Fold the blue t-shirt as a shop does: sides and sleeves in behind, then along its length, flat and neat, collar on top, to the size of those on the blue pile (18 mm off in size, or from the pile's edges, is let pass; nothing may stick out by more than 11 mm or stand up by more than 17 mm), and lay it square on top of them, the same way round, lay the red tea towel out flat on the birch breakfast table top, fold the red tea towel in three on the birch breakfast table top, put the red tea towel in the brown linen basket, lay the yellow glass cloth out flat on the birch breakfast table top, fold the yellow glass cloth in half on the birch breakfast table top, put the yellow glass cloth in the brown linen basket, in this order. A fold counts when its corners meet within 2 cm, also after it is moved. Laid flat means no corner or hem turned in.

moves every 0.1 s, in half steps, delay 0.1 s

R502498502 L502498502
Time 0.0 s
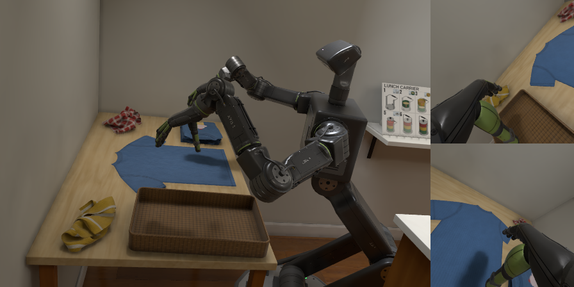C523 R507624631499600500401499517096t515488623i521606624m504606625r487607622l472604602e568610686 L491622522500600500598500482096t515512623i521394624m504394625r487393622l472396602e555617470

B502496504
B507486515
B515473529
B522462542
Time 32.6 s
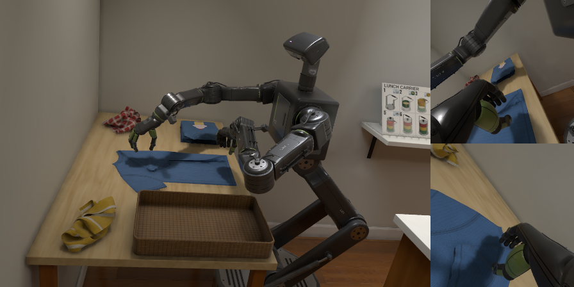C523 R450667611499599512407503464046t515516625i521577626m504577625r488578622l473580609e515621681 L539660620497596529532529410029t515475624i521432625m504431625r488431622l472429609e554633509

R485538539492512499500
R491540524
R497532508498502500500
R501524504
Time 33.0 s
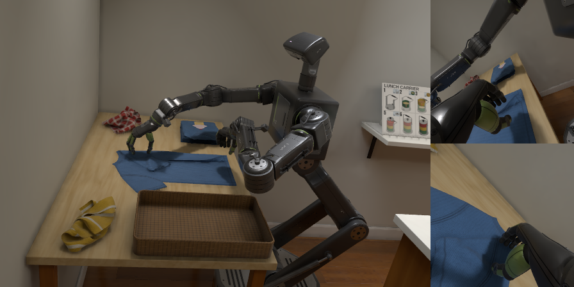C523 R446676620500600505404501474046t515516625i521577626m504577625r488578622l473580609e517625686 L539660620497596529532528410029t515475624i521432625m504431625r488431622l472429609e554633509

R502512500
R502504502
R497500507
R492500513
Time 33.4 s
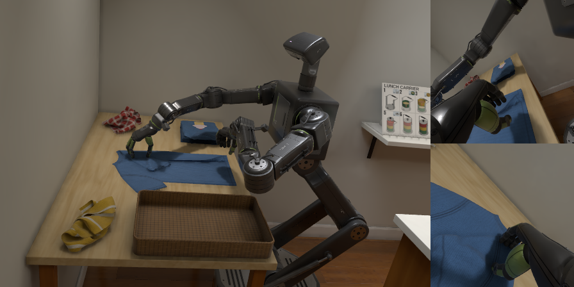C523 R446680621500600505403501474046t515516625i521577626m504577625r488578622l473580609e517627686 L539660620497596529532529410029t515475624i521432625m504431625r488431622l472429609e554633509

R486498518
R483496523
R483496523
R483498523
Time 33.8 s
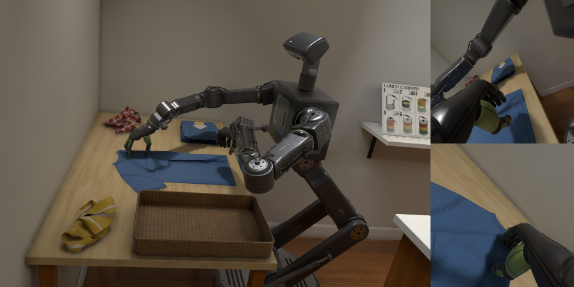C523 R443680624500600505403501474046t515516625i521577626m504577625r488578622l473580609e517627687 L539660620497596529532529410029t515475624i521432625m504431625r488431622l472429609e554633509

R486498518
R488496516
hold
hold
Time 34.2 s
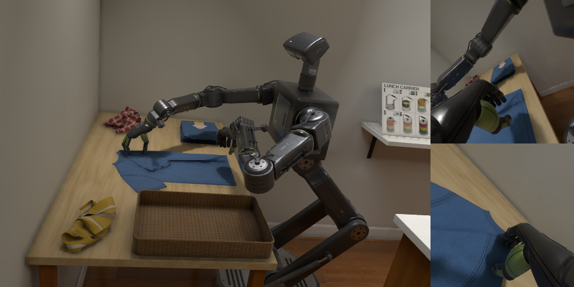C523 R439680628500600505403501474046t515516625i521577626m504577625r488578622l473580609e517626687 L539660620497596529532529410029t515475624i521432625m504431625r488431622l472429609e554633509

R502486500
R504474497
R508456487
R516446471
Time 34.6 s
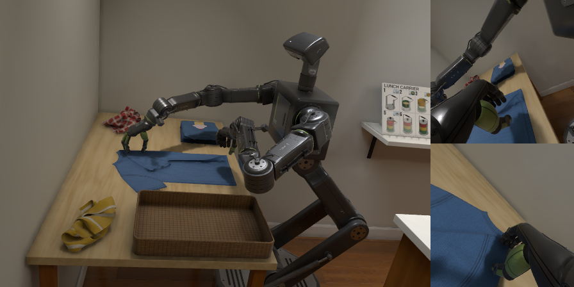C523 R439678629500600505403501474046t515516625i521577626m504577625r488578622l473580609e517625688 L539660620497596529532529410029t515475624i521432625m504431625r488431622l472429609e554633509

R529436449500492500500
R540434429500484500500
R547440418500480500500e491482465
R546454414500478498500
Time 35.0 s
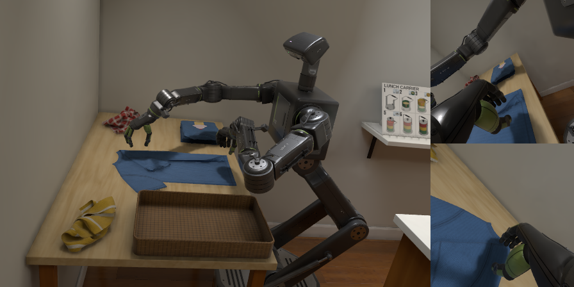C523 R444665619499600505405501469046t515516625i521577626m504577625r488578622l473580609e515619685 L539660620497596529532528410029t515475624i521432625m504431625r488431622l472429609e554633509

R542468417500478498500
R535476424500482498500
R529488437500486500500
R521494452500490500500
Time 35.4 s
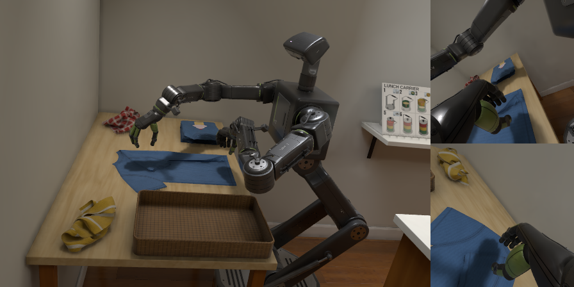C523 R453658601500600505411502455046t515516625i521577626m504577625r488578622l473580609e514617676 L539660620497596529532529410029t515475624i521432625m504431625r488431622l472429609e554633509

R510498474500494500500
hold
R502498502
hold
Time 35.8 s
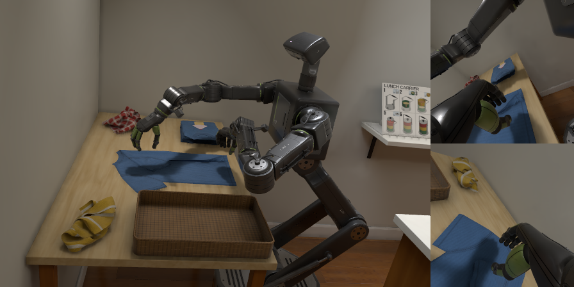C523 R456658594499600506413502450046t515516625i521577626m504577625r488578622l473580609e514616671 L539660620497596529532529410029t515475624i521432625m504431625r488431622l472429609e554633509

R501500506
R495504519500504500500
R489510534500508500500
R483520551498512500500
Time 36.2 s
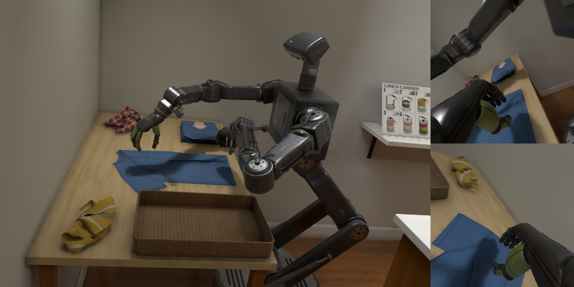C523 R456658595499600505413502451046t515516625i521577626m504577625r488578622l473580609e514616672 L539660620497596529532529410029t515475624i521432625m504431625r488431622l472429609e554633509

R479528564498516502500
R478534570500518502500
R479538566500518500500
R479542564500518500500
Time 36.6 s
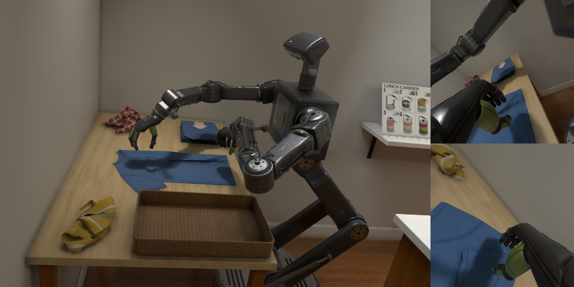C523 R451663606499600505408501460046t515516625i521577626m504577625r488578622l473580609e515619680 L539660620497596529532529410029t515475624i521432625m504431625r488431622l472429609e554633509

R479544562500518502500
R485544547500514502500e509528517
R492544527500508500500
R498538512
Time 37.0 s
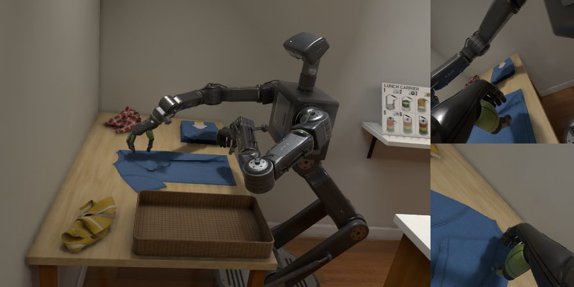C523 R446672619499600505404501472046t515516625i521577626m504577625r488578622l473580609e516624686 L539660620497596529532529410029t515475624i521432625m504431625r488431622l472429609e554633509

R501526504
R502514500
R502510500
hold
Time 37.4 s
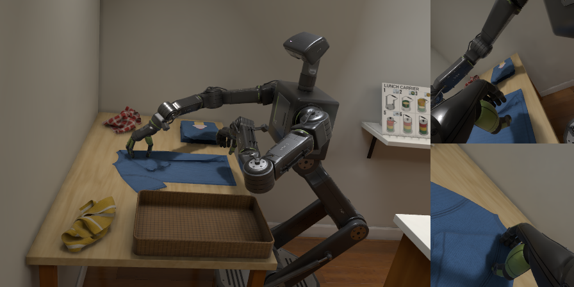C523 R445680621500600505403501474046t515516625i521577626m504577625r488578622l473580609e517627686 L539660620497596529532529410029t515475624i521432625m504431625r488431622l472429609e554633509

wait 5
R502498500i500501499
hold
hold
R502498500
hold
R502500502
R501500504i501500501
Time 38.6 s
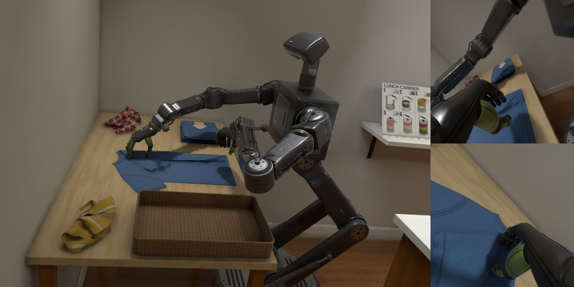C523 R445681621500600505403501474047t515516625i521578625m504577625r488578622l473580609e517628686 L539660620497596529532529410029t515475624i521432625m504431625r488431622l472429609e554633509

R495500509
R492500513
R490500516
R488500518
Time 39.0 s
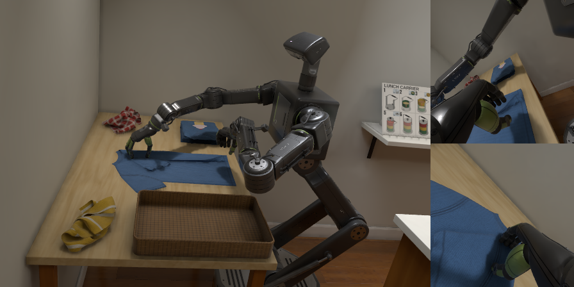C523 R445681622500600505403501474047t515516625i522577625m504577625r488578622l473580609e517628686 L539660620497596529532529410029t515475624i521432625m504431625r488431622l472429609e554633509

R487500520i499501500m500501500
R487500520
R488500518
R490500514
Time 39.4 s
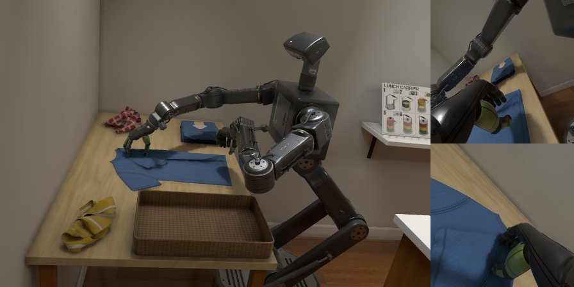C523 R441681626500600505403501474047t515516625i521577625m504577625r488578622l473580609e517627687 L539660620497596529532529410029t515475624i521432625m504431625r488431622l472429609e554633509

R495500509
Ri500501500
hold
Rt499500499
